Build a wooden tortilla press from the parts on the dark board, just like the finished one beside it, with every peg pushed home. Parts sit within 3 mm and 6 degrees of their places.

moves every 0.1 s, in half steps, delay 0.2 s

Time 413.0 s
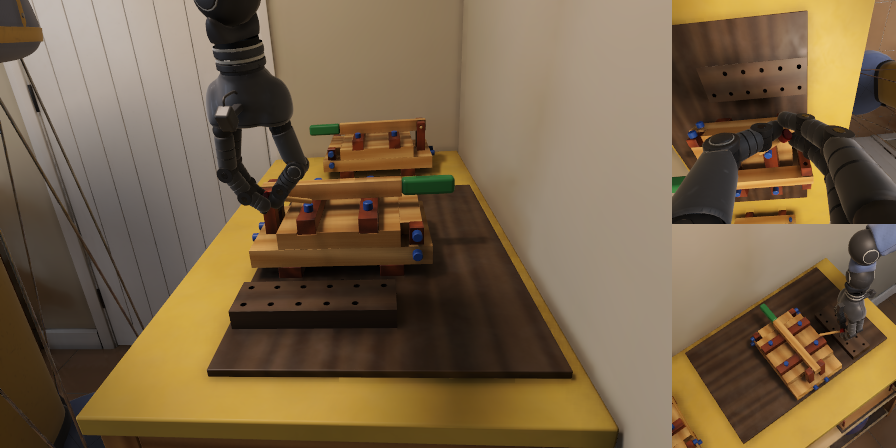C524 R469554398503598521401500513000t500487676i515501675m485516678e419419295

R484534502530446490500
R486534503529452493500
R490526511524464496500
R494516518516476498500e498528501
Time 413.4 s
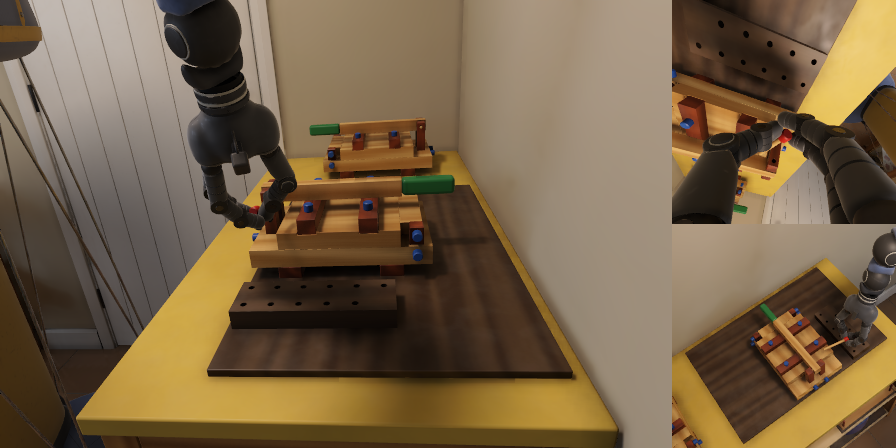C524 R465561399499591541404511474000t500487676i515501675m485516678e411423290

R497506519510488497500
R496500516504496499500
hold
hold
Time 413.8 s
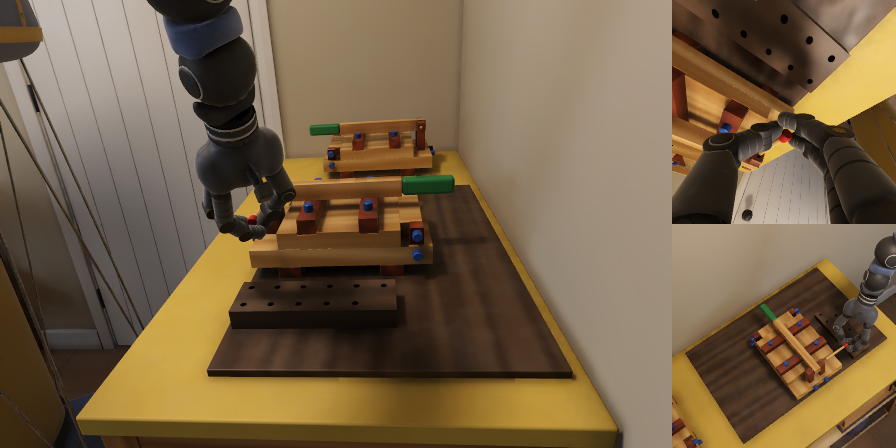C524 R464564402493586550410516461000t500487676i515501675m485516678e412427291

hold
hold
hold
R499496502
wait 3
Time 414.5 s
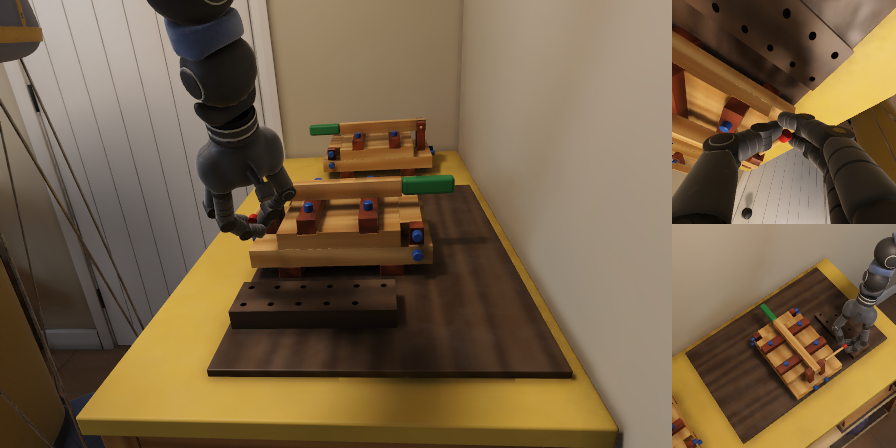C524 R464564402493586550410516460000t500487676i515501675m485516678e412427291

R499498504
R499496511498498501500
R499496513496498501500
R499498513
R497500511
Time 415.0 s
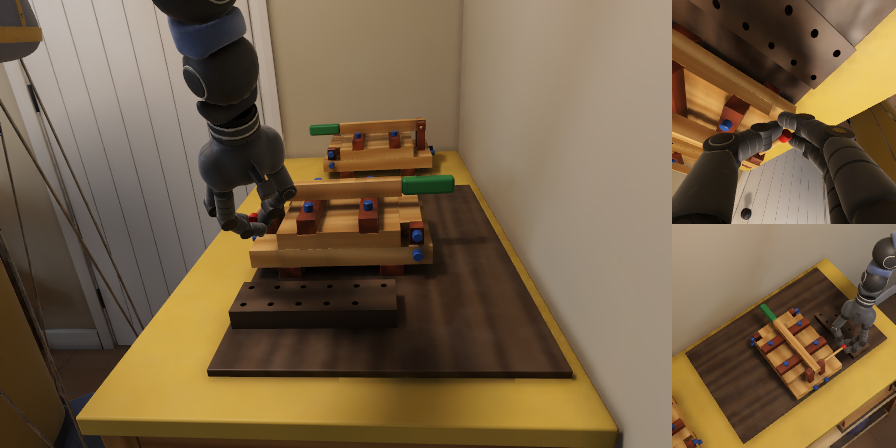C524 R464564404492587549410515459000t500487676i515501675m485516678e414427292

R496500509
R496498507
R498498509t500509496m500484494
R498498509
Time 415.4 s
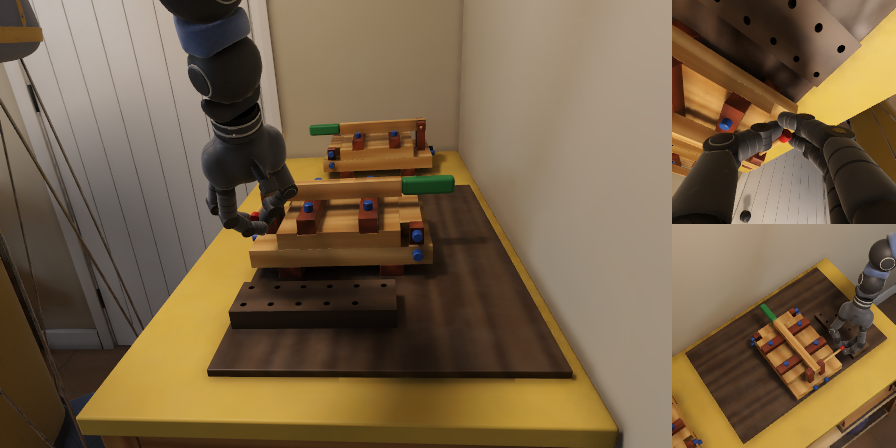C524 R464564405492587549410515459000t500487676i515501675m485516678e415427293

R498496509
R498496507
R498496507
R498498509
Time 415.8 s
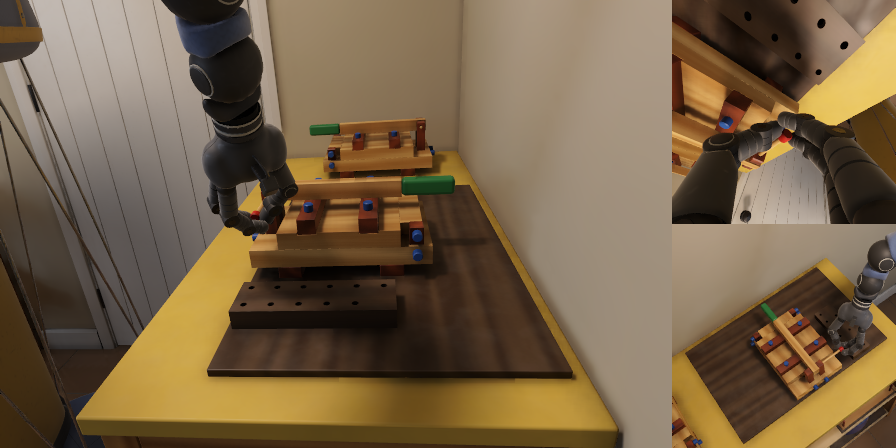C524 R464564407492587549410515459000t500487676i515501675m485516678e416427294

R498498509
R498496509
hold
hold
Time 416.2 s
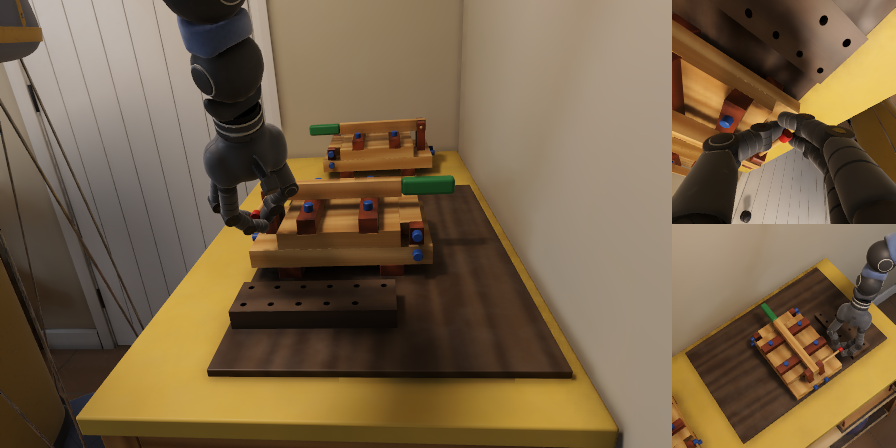C524 R464564407492587548410515459000t500487676i515501675m485516678e416427294

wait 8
R498498507
R498496509
R499496511498500499500
R497496513
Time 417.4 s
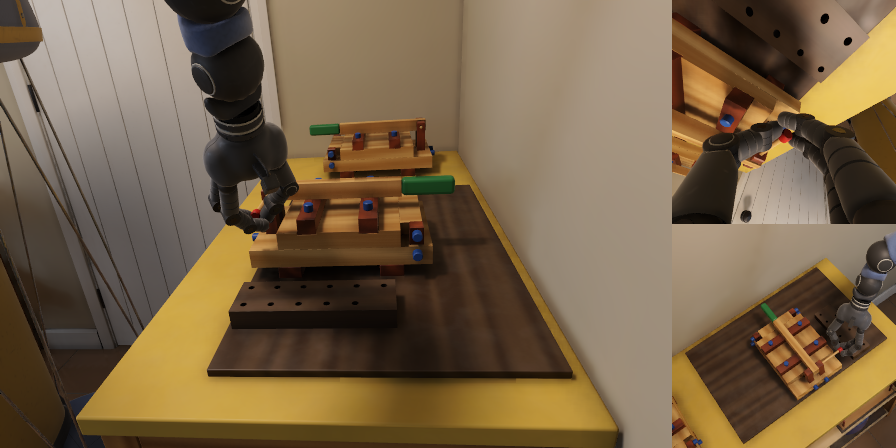C524 R464564408492587548410515459000t500488675i515501675m485516678e417427294

R498496515
R499496513t500507497i500499500m500495499
R499496513t500505498i500499500m500502501
R499498513m500501501
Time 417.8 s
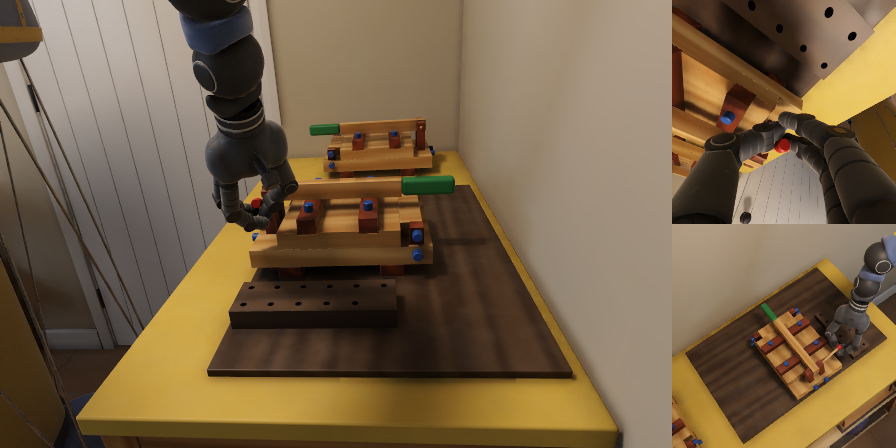C524 R464564410493588548410515459000t500491674i515502675m485504674e418427295

R499498513t500507498i500497499m500499500
R499498511t500508497i500495498m500497499
R498496509t500509496i500494498m500496499
Rt500509496m500496499
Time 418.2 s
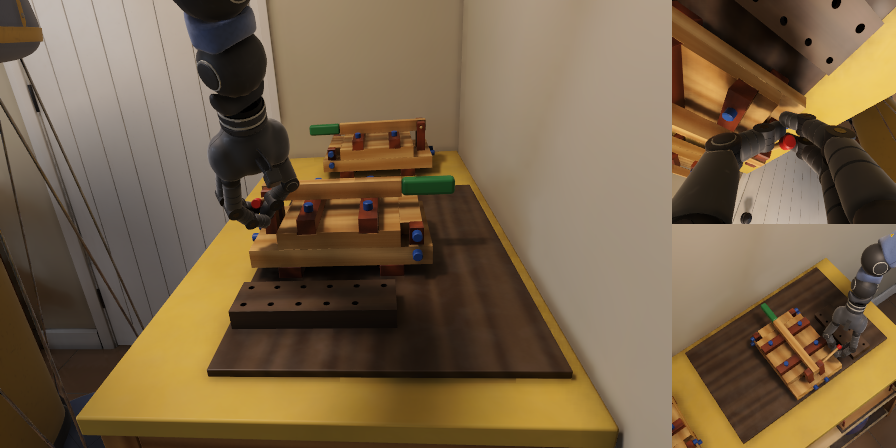C524 R464564413493588548410515459000t500492675i515503676m485506675e420428297

hold
Ri500493497m500496498
Rt500505497i500497498m500499499
Rt500493500i500509501m500509501
Rt500483501i500515501m500516502
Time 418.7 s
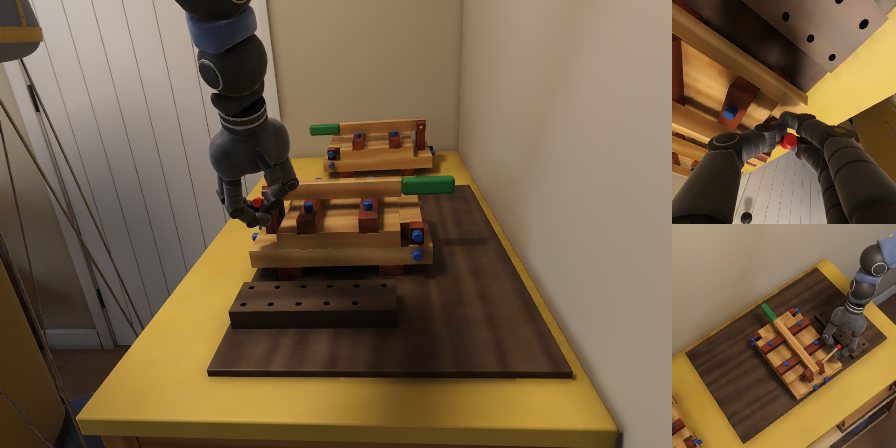C524 R464564413493588548410515459000t500493675i515503676m485505675e420428297

Rt500482502i500516502m500518503
Ri500515502
hold
Rm500502500
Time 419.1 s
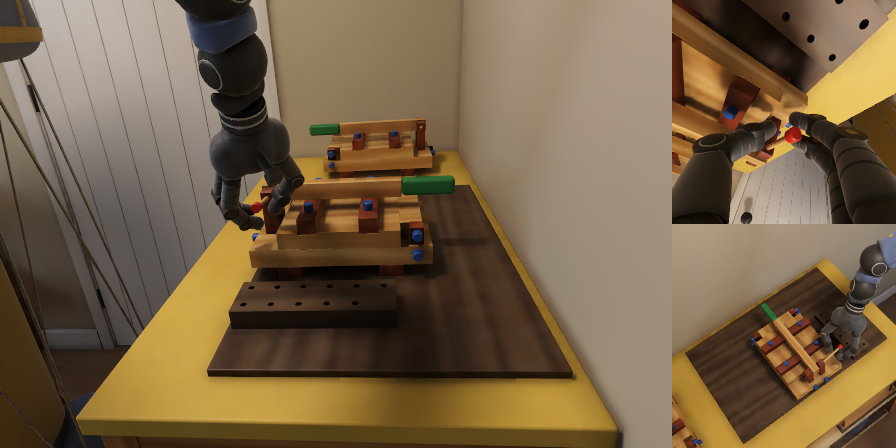C524 R465564413493588548410515459023t500475676i515520678m485523678e420428297

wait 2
Rt500494500i500506500m500506500
R497500503t500486500i500515500m500515500
Rt500479500i500522500m500522500
R498498501t500475500i500525500m500525500
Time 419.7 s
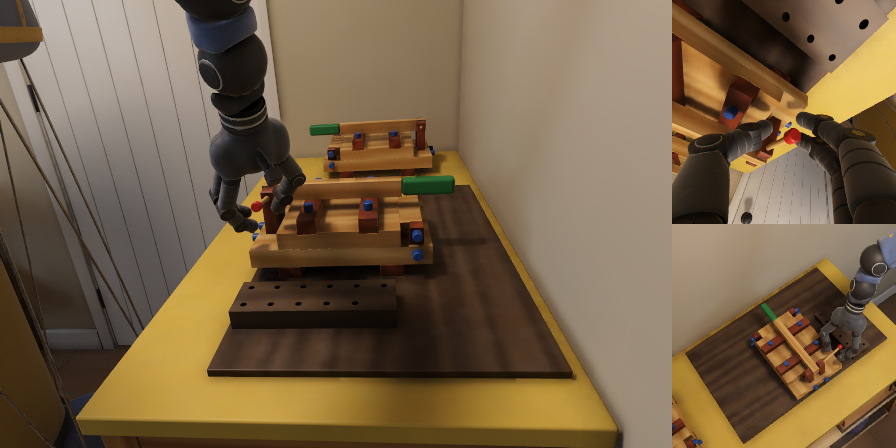C524 R465564413493588548410515459035t500470676i515528678m485528678e420428297

R500492500t500474500i500526500m500526500
R498488499t500475500i500527500m500527500
R498480494t500475500i500523500m500527500
R499472488t500470498i500526499m500527499
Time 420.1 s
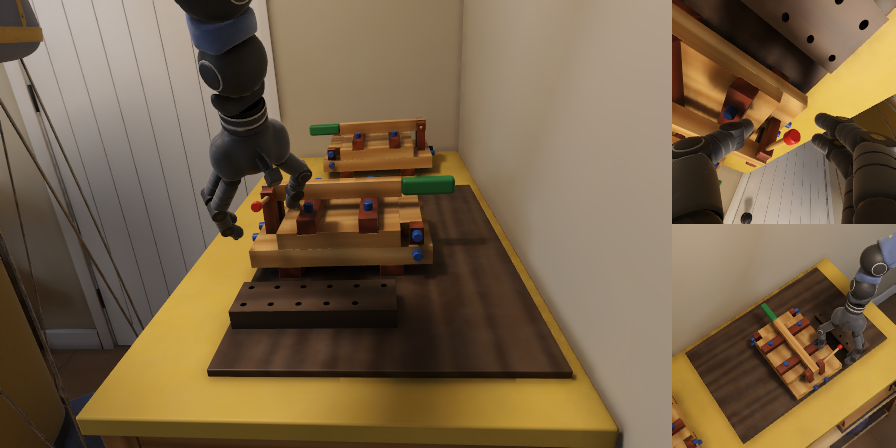C524 R465564413493588548410515459096t500440677i515558679m485558679e420428296

R500462484500502500500t500482500i500515500m500515500
R501456481500504500500t500491500i500510499m500510499
R500458485498512499500t500499501i500505500
R498466492496520499500t500499500
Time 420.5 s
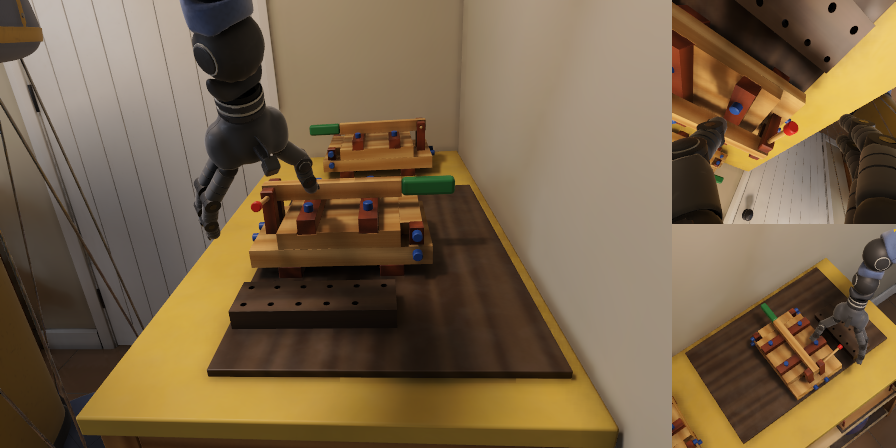C524 R465556409494588548409515461152t500409677i515587679m485588678e415425293

R498476501493526498500i500502500
R496482507493530498500
R494484510493532498500e490496494
R496484509493534498500e493496496
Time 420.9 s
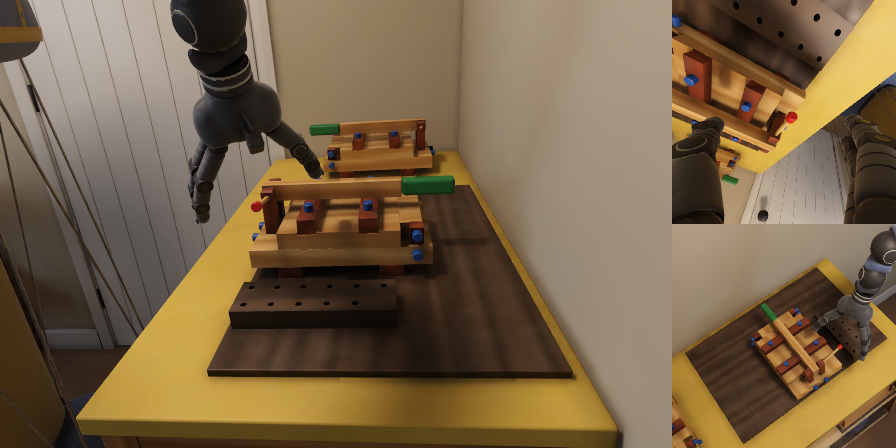C524 R465551408503590544404515477152t500408677i515591678m485591678e410424290

R496484509493534498500e495498497
R494486510491534498500e505498503
R495490512491534498500
R495492514492532500500
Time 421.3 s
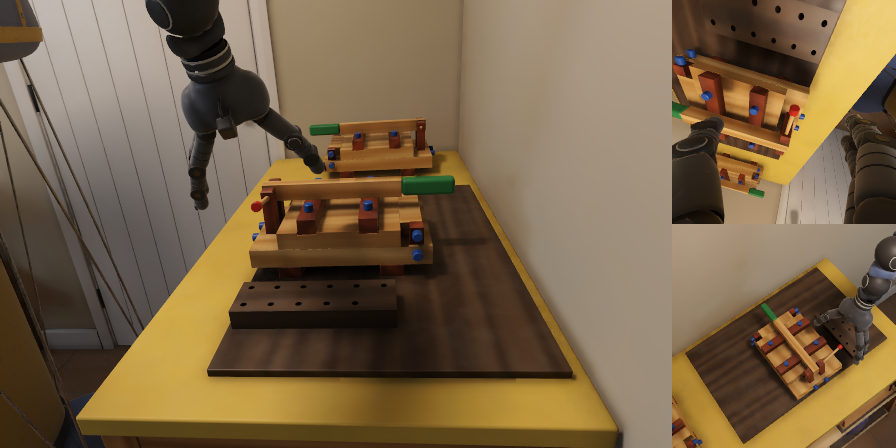C524 R465549410515592537401516502152t500408677i515591678m485591678e410423290

R496494516492532500500
R499496519492534500500
R497498519492534500500
R495496520492534502500e549496539
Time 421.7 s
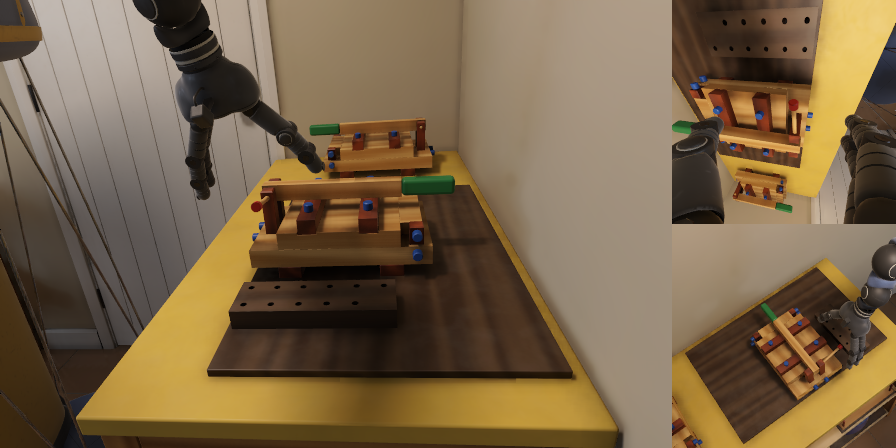C524 R465548412522593528404516522152t500408677i515591678m485591678e417423294

R496496517492532502500e552492540
R497496519492534502500
R495498520490534503500
R497496519491534504500
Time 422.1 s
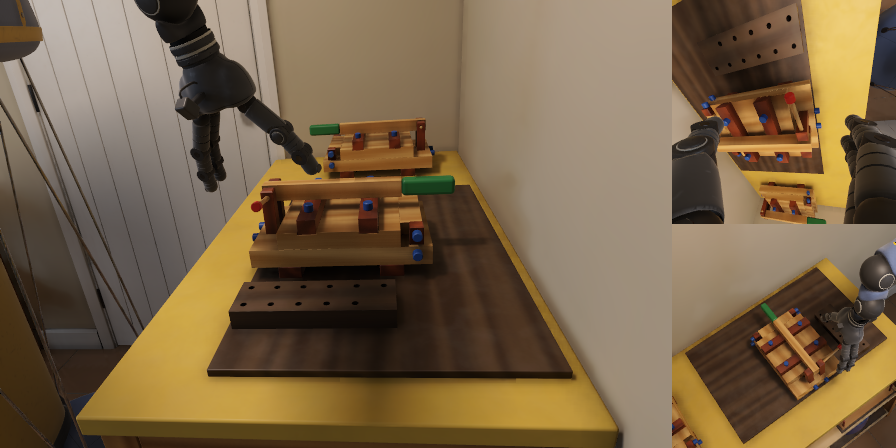C524 R465548415527595518412517544152t500408677i515591678m485591678e428423303

R498496517493534504500
R498498517493534504500
R496498517491534504500e561490569
R497498519491534506500e559488569
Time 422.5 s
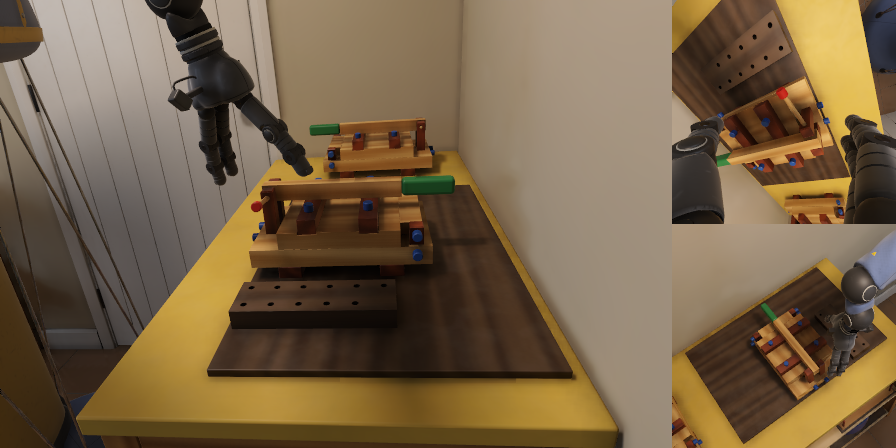C524 R465548418528596506426517564152t500408677i515591678m485591678e441422316

R497498519493534506500e549490562
R496498517493534506500
R498496517493534506500
R498496517494532508500e538478558
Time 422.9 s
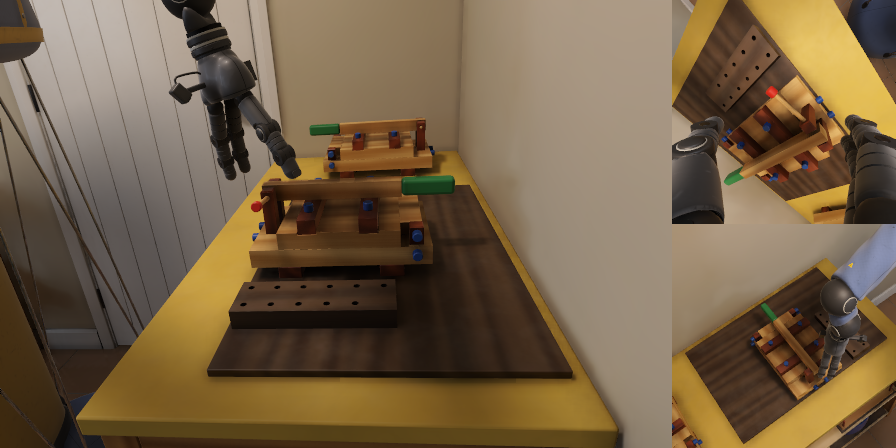C524 R465548422523597494446518582152t500408677i515591678m485591678e453419331

R498496517496532507500e536464559
R499498519495534505500
R498502517496534507500
R497506513496534507500e516484539
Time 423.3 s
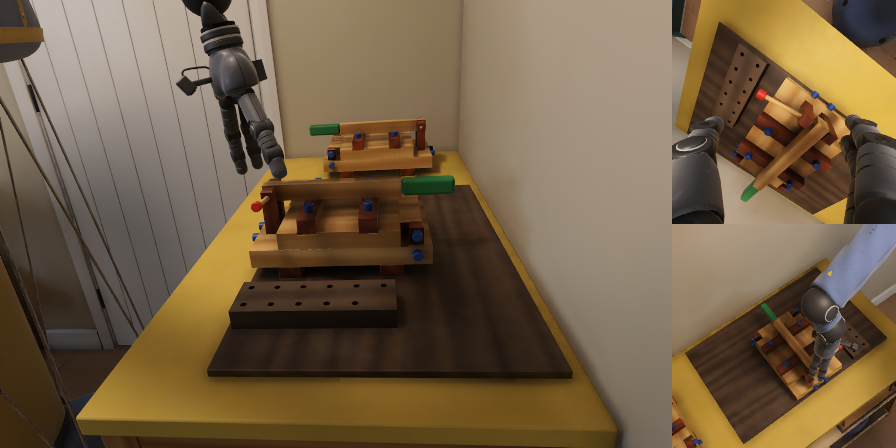C524 R465548425516598485467519592152t500408677i515591678m485591678e461414344

R498506509498534507500e518470539
R500506508498532509500e511484528
R501506510498530509500e509498518
R498512507498528507500
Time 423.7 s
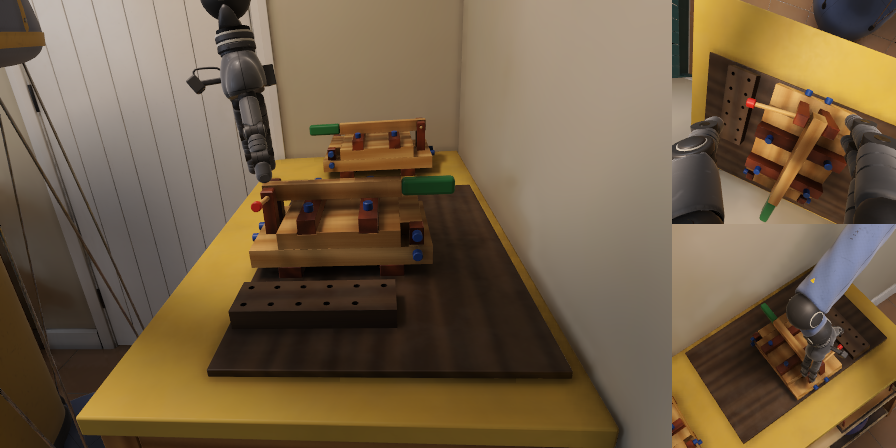C524 R465549427507598481487520597152t500408677i515591678m485591678e464410352

R500502508499522504500
R497504505499514502500
R497498503500506500500
hold
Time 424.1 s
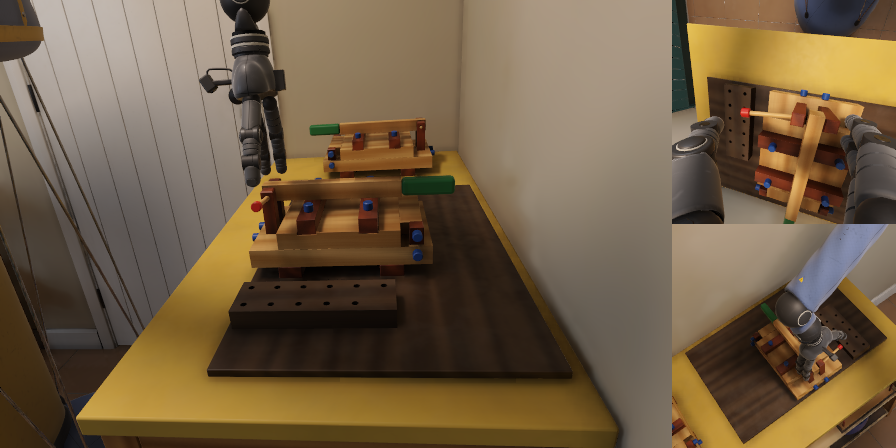C524 R465552428499598479505521598152t500408677i515591678m485591678e466412355

hold
hold
hold
hold
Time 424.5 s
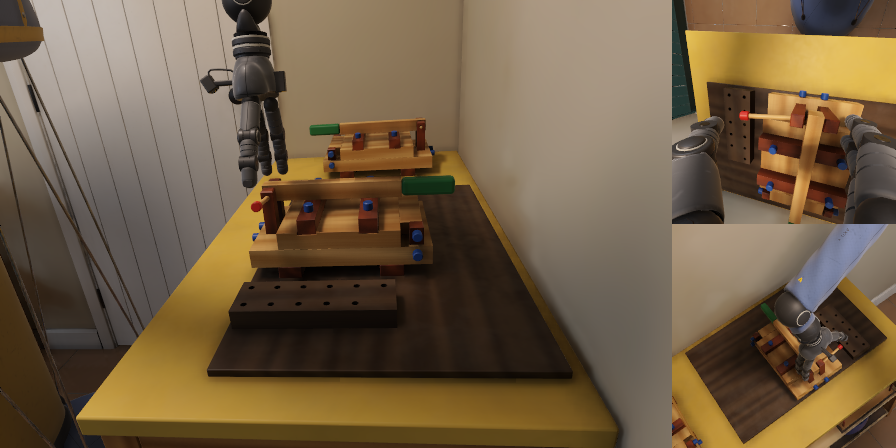C524 R465552428499598480506521598152t500408677i515591678m485591678e465413354

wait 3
R499506504496500501500
R500516508494502502500
R499524511492502502500
R498528507490502501500
R496522501
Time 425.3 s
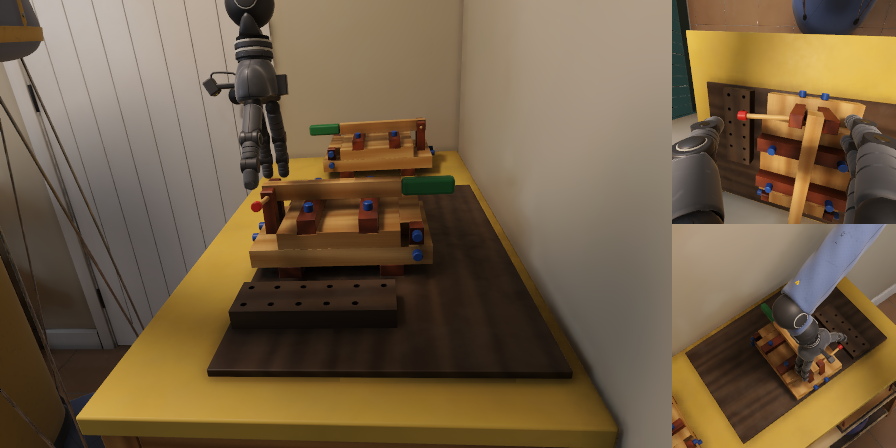C524 R465555429497597476507524597152t500408677i515591678m485591678e467415359

R497512497
R496504491502500499500
R495502489506500498500
R496504491510500499500
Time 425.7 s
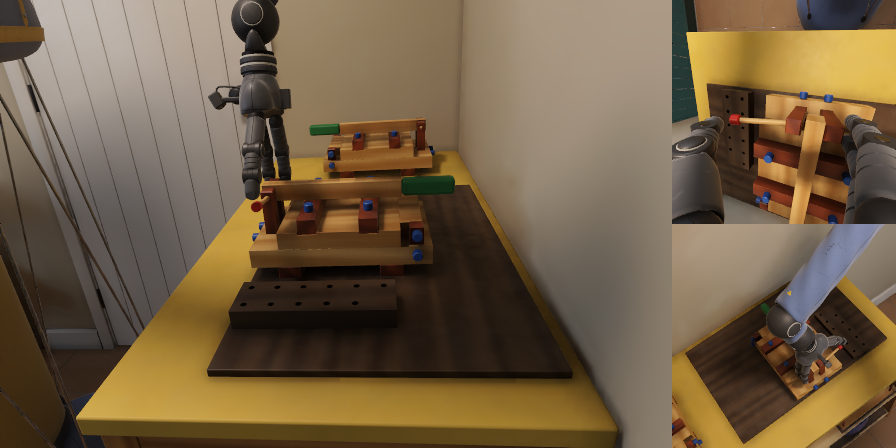C524 R465559428497596473507527596152t500408677i515591678m485591678e468418361

R498508492512500499500
R497508497512500499500
R497504497512500499500
hold
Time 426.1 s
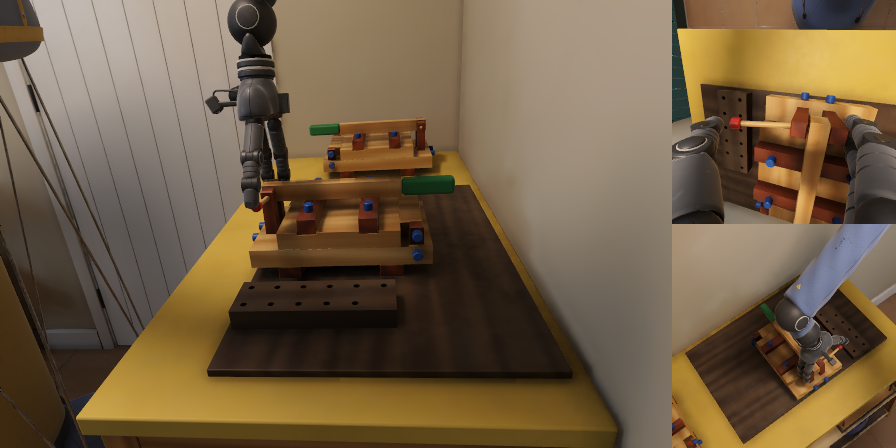C524 R465561426498598480507520598152t500408677i515591678m485591678e465419352

R498498501
hold
hold
hold
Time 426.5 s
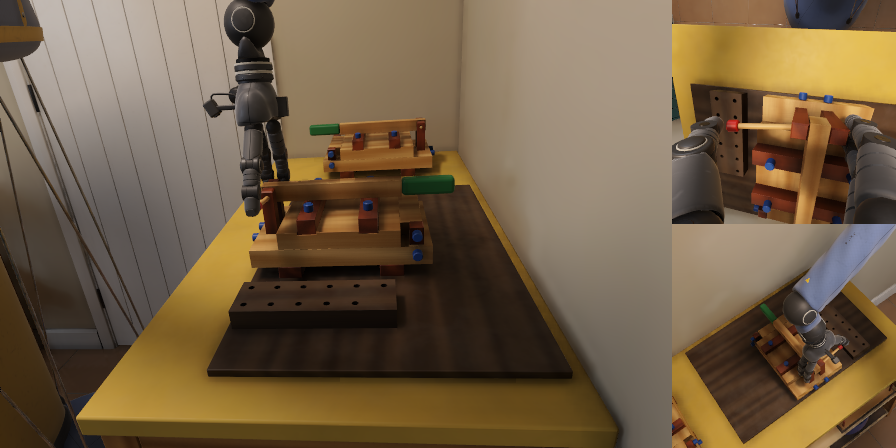C524 R465561426498599485507516599152t500408677i515591678m485591678e463420349

hold
hold
hold
Rt500504500i500495500m500495500
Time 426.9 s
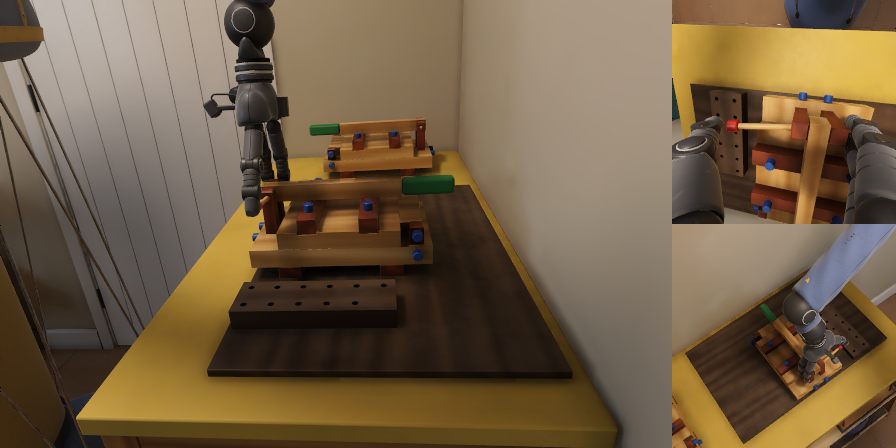C524 R465561426498599485507516599152t500408677i515591678m485591678e463420349

R497498505t500505500
R498498507t500505500i500501500m500495500
R498498507t500500501i500501500m500500501
Rt500502502i500497501m500498502
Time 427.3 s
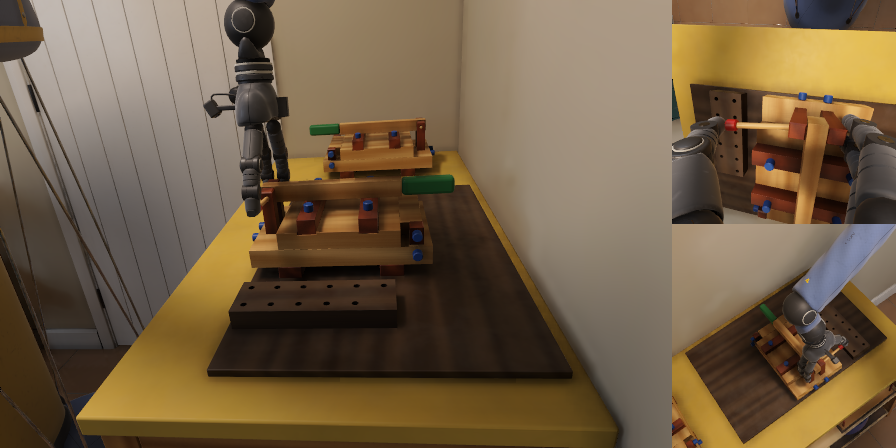C524 R465561427498599484507516599152t500413677i515589678m485586678e463420349

Ri500496501m500498501
Rt500503501
hold
hold
